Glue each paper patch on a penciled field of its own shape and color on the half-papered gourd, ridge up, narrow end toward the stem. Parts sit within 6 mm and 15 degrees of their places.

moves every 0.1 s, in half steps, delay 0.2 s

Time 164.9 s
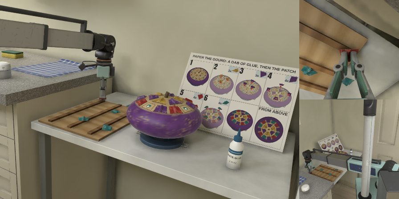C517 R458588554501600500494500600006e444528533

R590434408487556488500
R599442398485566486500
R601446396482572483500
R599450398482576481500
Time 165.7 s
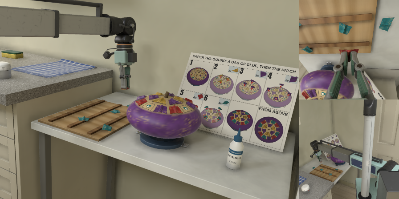C517 R486569524510598480561510578006e465513516

R599456396486574476500
R598462393487566478500
R593474398489554480500
R574496416491538485500
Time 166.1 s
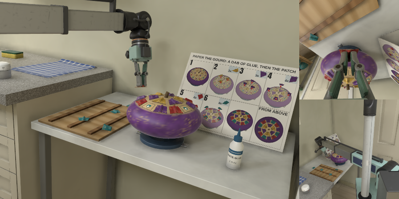C517 R502561507511594468589505545006e478508507

R552516435494522490500
R529524460
R514522477
R504516491
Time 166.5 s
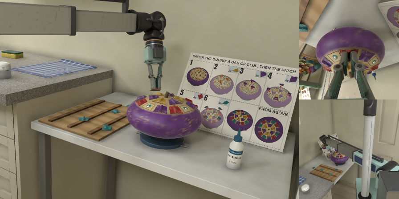C517 R512562495511592463596500529006e487510500

R501510496
hold
hold
hold
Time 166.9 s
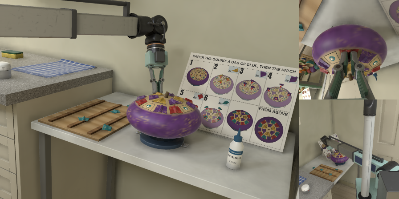C517 R513564494512592462596500529006e488511499

hold
R500502500500500500518
hold
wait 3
R500500500
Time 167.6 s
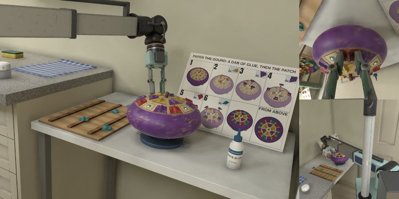C517 R513564494511592462596500529024e487511499

hold
R500498500
R497492505
R487482517
R468484537503496503500
R439498559511490507500
R414520575518482511500
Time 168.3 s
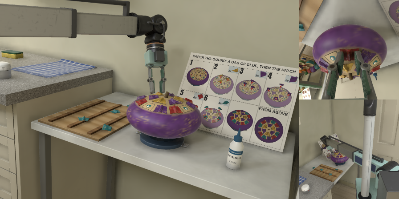C517 R512562495511592462596500529024e486510501

R397540585527474515500
R390554589532468519500
R386562590536466520500
R389564587534466519500
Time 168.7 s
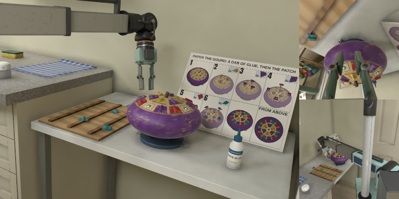C517 R499566507509596473592502539024e474512505

R396564581530470518500
R414560567525476515500
R438556548518482511500
R461540529513490507500
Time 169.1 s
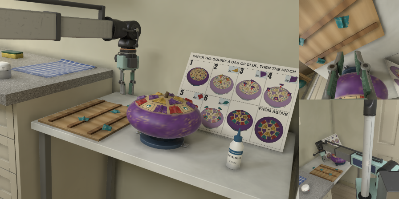C517 R481576521502600492583503556024e462519507

R480524513
hold
hold
hold
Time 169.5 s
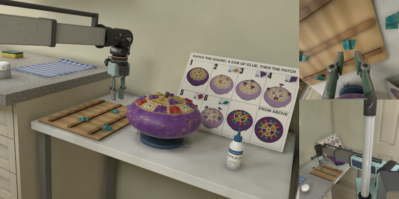C517 R475582526499600499580502561024e459524508

hold
R500514500501500498500
R500530500
R500550500
R500560500501500498500
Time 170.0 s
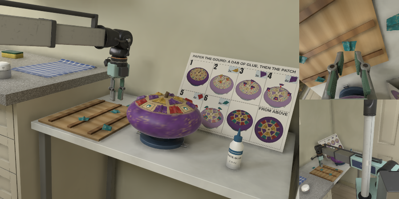C517 R475583526499600499579502561024e459525508

R500558500
R500546500
R500528500
hold
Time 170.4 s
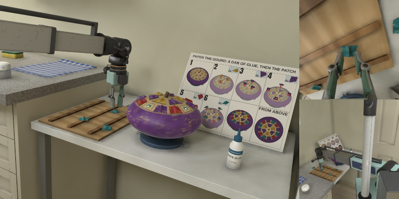C517 R475592526500600499579501561024e458533508

hold
hold
R500500500500500500476
hold
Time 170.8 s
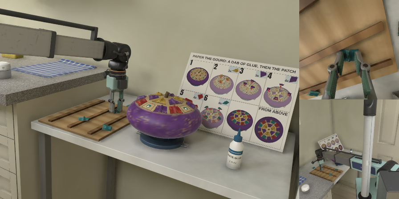C517 R475595526500600499579501561024e458535508

hold
hold
hold
hold
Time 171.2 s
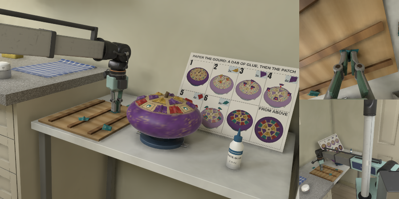C517 R475595526500600499579501561006e458535508

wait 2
R500478500
R503454497
R519424476495496495500
R538408450488494489500
R558400422480490482500
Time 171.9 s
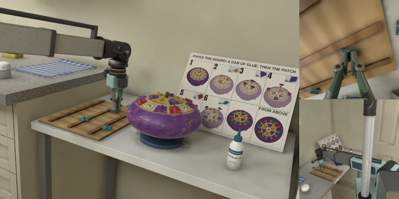C517 R475591526500600499579500561006e459530507

R571400403475486477500
R580402391470484474500
R586406384468484471500
R585416386470484472500
